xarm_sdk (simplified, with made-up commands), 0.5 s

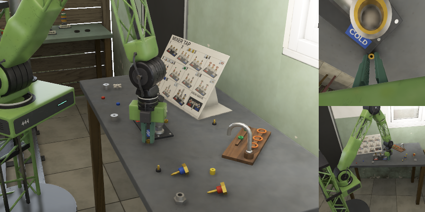R 671 -10 1, 0 0 -100, 96 27 0, 14. Base. Camera 1212 -977 616, -42 81 -40, 89 46 0
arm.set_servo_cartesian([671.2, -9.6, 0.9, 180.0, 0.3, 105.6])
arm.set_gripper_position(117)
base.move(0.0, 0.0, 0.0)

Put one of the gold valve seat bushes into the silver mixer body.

arm.set_servo_cartesian([670.8, -6.6, 27.9, 179.6, 0.2, 104.1])
arm.set_gripper_position(75)
base.move(0.2, -0.2, 0.0)
